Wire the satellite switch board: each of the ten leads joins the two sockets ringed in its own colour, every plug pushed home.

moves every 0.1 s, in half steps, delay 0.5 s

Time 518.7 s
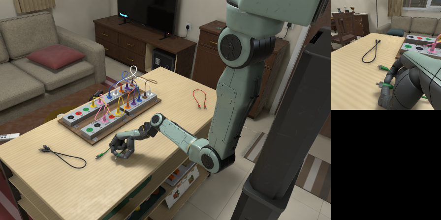C535 R464721469469583453414497551000t522541629i525566630m508554576r487551568e561657417

R477466517532486508500
R477466519532484508500
R477468519532484508500
R477470519532486508500
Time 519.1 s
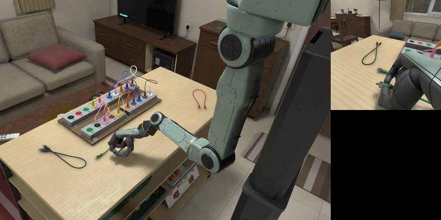C535 R463718470469586459412491547000t522541629i525566630m508554576r487552568e561657418

R477474519532486508500t502507497i501495498
R477474519532484508500t501505497i500496498
R477476519532484506500t501506497i500495498
R477480519532486506500t501507497i501494497
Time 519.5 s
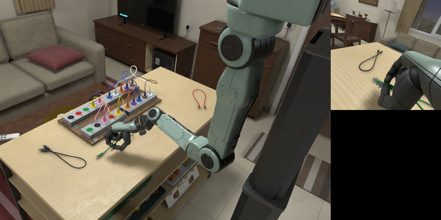C535 R458711475468592476409477533000t522541629i525566630m508554576r487552568e561657418

R475482519532486508500t501508496i501493496
R475484517532486508500t501509496i502492496
R477486517532486506500t501508496i502493496
R479488517532486504500t501509496i502492496
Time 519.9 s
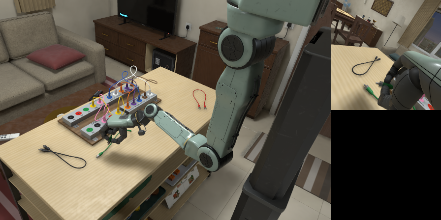C535 R452705480464593495407465515000t523541629i525566630m508554576r487552568e559657420

R479490517534486506500t501508497i501493497
R479492517534486506500t500507497i500494497r500500499
R479494517532486504500t500508496
R479496517532486504500t500505497i500496498
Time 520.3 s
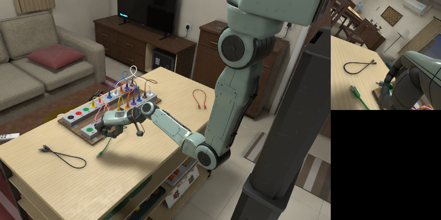C535 R447701485460590514409460495000t523541629i525566630m508554576r487552568e558657421

R479496517534486506500
R479498517534486504500i501495498
R477498517534488504500i501496498
R477498517534488504500
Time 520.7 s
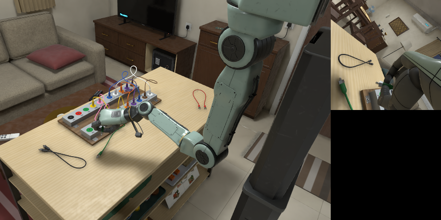C535 R442699489454583531412460475000t523541629i525566630m508554576r487552567e556657423

R477500517534486502500
R479502517534486502500
R479504519532488502500
R479504517532490502500
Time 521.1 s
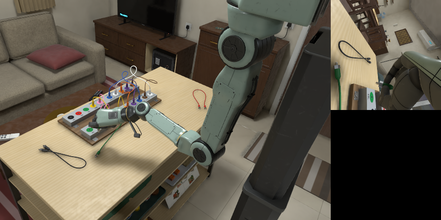C535 R437697494448572546416467457000t523541628i525566631m508554576r487552567e554656425

R483504513526492501500
R487502509518494501500
R494500506510496501500
hold
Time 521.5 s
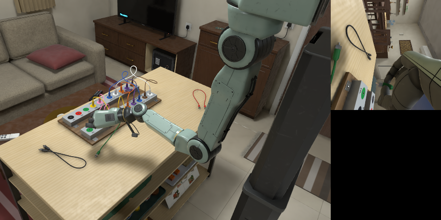C535 R431697498441557557422478441000t523541628i525567631m508554576r487552567e551656428

R500500500
hold
hold
hold
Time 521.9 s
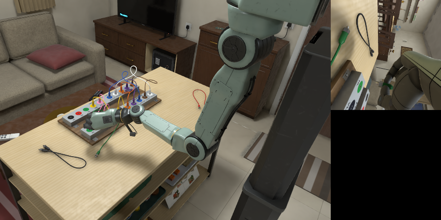C535 R428697501437546563426488434000t523541628i525567631m508554576r487552567e548656430

R496516504502508500500
R489530509504516500500
R483534513506518500500i501495498
R479530519506516498500t501507497i501494497
R479522521504510498500t501508497i501493496
R481514519t501509496i501492495
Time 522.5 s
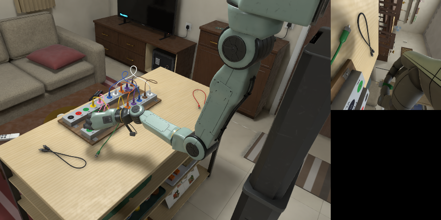C535 R428698502438545564425489434000t523541628i525567631m508554576r487552567e547655431

R487512511t501508496i501493496
R492510508t501505498i501496498
R496510502
R500508500
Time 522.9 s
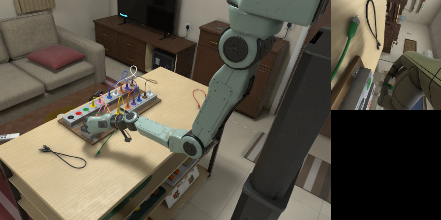C535 R424705506446543572418492444000t523541628i525566631m508554576r487552567e544655432

R502508500
R500506500
R500506500
R500506500
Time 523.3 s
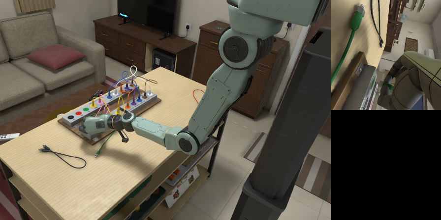C535 R421707508447543573417492444000t524541628i525567630m508554576r487552567e540654435

hold
Ri501494497
Rt501507497i501493497
Rt501508496i501492496
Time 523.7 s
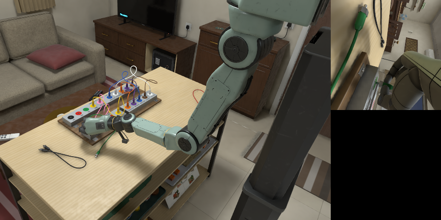C535 R421709508447543573417492444000t524541628i525567630m508554576r487552567e540654435

Rt501511495i502490495r500500501
Rt502516492i503485491
R500506500t502517491
R502510500t502518491i503484490
R502512500
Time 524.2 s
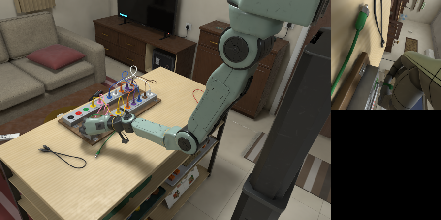C535 R421709508447543573417492444000t524541628i525566630m508554576r487552567e539654435

R502512498
hold
hold
hold
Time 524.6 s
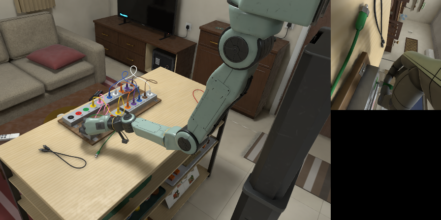C535 R421709508447543573417492444000t524542628i526566630m508554576r487552568e539653436

R500514498t503520489i504482489
R502518498t503521488i504481488
R504522500
R504526500
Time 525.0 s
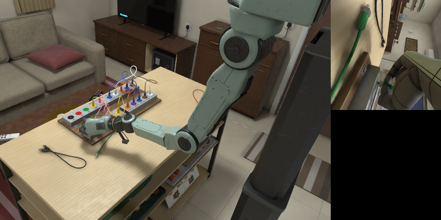C535 R422710509447543573417492444000t523542629i525566630m508554576r487552568e539653436

R504530498t502521488i504480487
R504532498
R504526500
R504524500
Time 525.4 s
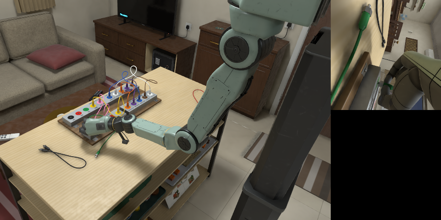C535 R422710509446542573417492444000t523542628i525566630m508554576r487552568e539653436

R502518500
R502512498
R502510498
hold
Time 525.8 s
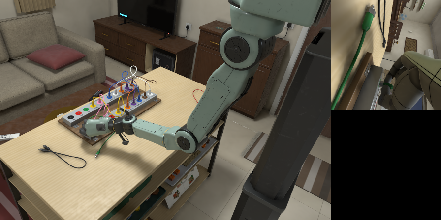C535 R422711509446542573417491444000t523543628i525566630m508554576r487552568e538653437

hold
R502504500t502519489i504481488r500500499
R502498500t502515492i503485491m500501499
R502494500t501511494i502488494
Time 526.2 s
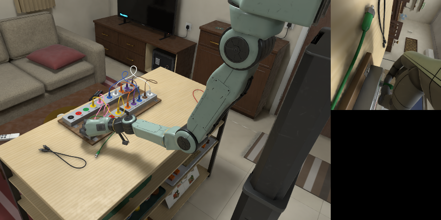C535 R422711509447543573417492444000t523542628i525566630m508554576r487552568e539653436

R502488500t501508496i502491496
R502482500t500506497i501493497
R500478500t499505497i501494497
Rt499504498i501495497
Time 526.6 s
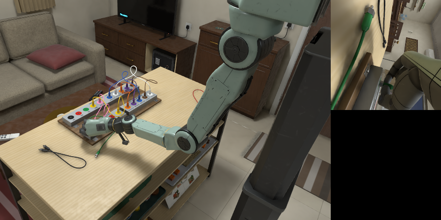C535 R422711509447543573417492444000t523542629i525566630m508554576r487552567e539653436

Ri501496498m500499501r500500501
R500496502t499503498m500499502r500499502
Rt498503499i500497498m500499503r500499503
Rm500499504r500499503
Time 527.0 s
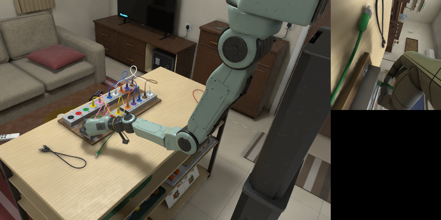C535 R422709508447543573417492444000t524542629i525566631m508555575r487552567e540654435

R502498500t498502499r500499503
R502500498t499502499i500498499
Rt500501500i500499500m500500499r500500499
Rt501500500i500500499m500501498r500501498
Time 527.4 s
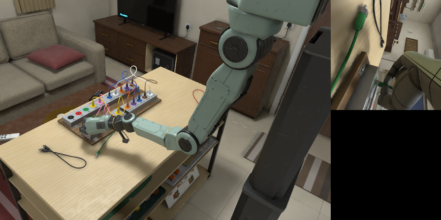C535 R422708508447543573417492444000t524542629i525566631m508554576r487551568e540654435

Rt501499500i500501500
Rt501498500
Rt500498500i500501500
Rt500497500i500503500
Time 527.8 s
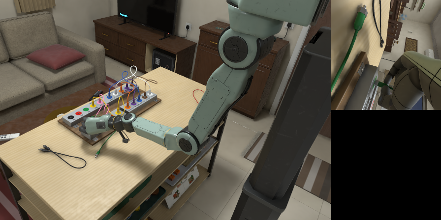C535 R422708508447543573417492444000t523541629i525567631m508553580r487550571e540654435

R500502500t500497500i499505500
Rt500498500m500499502r500499501
Rt499501500i499504500m500499506r500498505
R502500498t499501500m500499508r500498507
R511494485t499500500i500502500m500500507r500499507
R522486469m500500503r500500505
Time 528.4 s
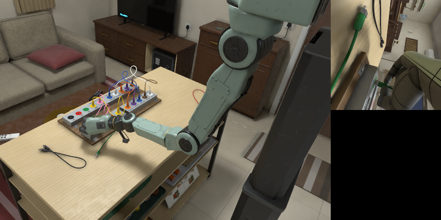C535 R422708508447543573417492444003t523539629i525568631m508554578r487551569e541654435

R526474459m500500503r500500503
R528462458
R532462464m500500503r500500501
R532470472498502502500
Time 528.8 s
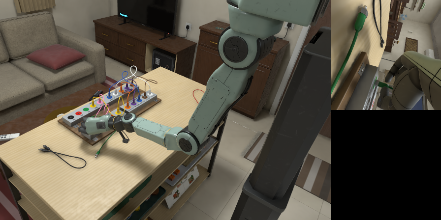C535 R422708508447543573417492444006t523538629i524574631m508552583r487549574e541654435

R523484485488506501500
R512496495480510501500
R508500500474512501500
R508502500470514502500
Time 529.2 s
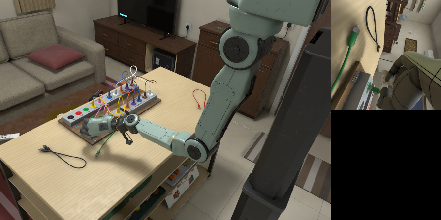C535 R428703500447543573417492444007t522538629i524575631m508552588r487549579e549656427

R512502501468516502500
R514504499468516500500
R514506501468516500500
R514508501466516502500
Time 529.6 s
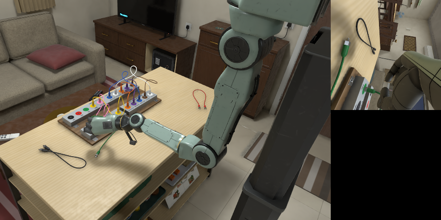C535 R433699496449549571415487449007t522537629i524575631m508552589r487549579e555657423

R516508503466516502500
R518508503468516500500
R516508501468516500500
R516508501468516502500
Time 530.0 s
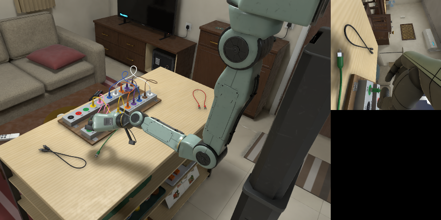C535 R436700496457564563410476463007t522537629i524575631m508552589r487549579e555657423

R518508501468516502500
R518508501468516500500
R516508501468516500500
R516508501468514500500
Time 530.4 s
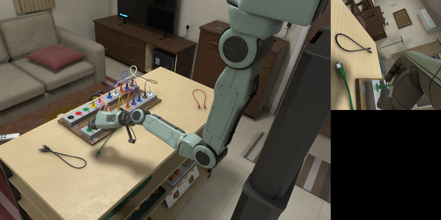C535 R440703495463579549407468482007t522537629i524575631m508552589r487549579e555657423

R516510501468514500500
R516510503466516502500
R518510501466516502500
R518508501468516500500
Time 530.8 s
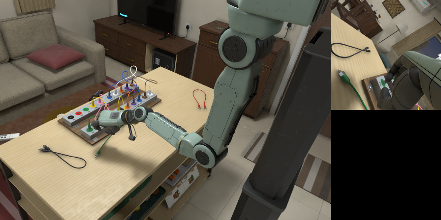C535 R444705495467589533407464502007t522537629i524575631m508552589r487549579e556657423

R518508501468516500500
R518510501468516500500
R516510501468516500500
R516510501468516500500
